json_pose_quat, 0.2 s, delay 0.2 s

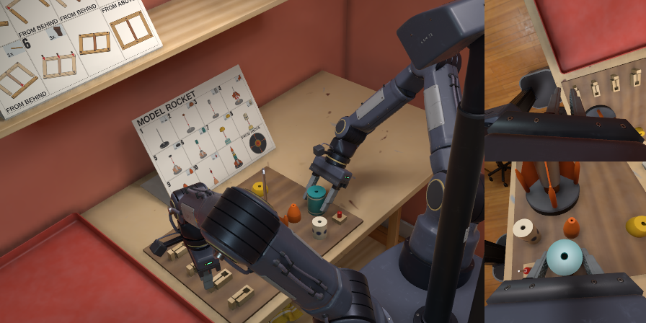R 467 -193 43, 5 61 -79, 100 -9 0, 61. L 369 279 190, 0 -1 -100, 93 -38 1, 17. Base. Camera -367 759 1167, 61 -51 -61, -69 -72 -8
{"right": {"position": [0.467, -0.193, 0.043], "rotation": [0.220, -0.698, -0.638, -0.239], "gripper": 0.061}, "left": {"position": [0.369, 0.279, 0.190], "rotation": [0.004, 0.830, 0.558, -0.001], "gripper": 0.017}, "base": [0.000, 0.000, 0.000]}

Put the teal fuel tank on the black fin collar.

{"right": {"rotation": [0.221, -0.697, -0.640, -0.237], "gripper": 0.039}}
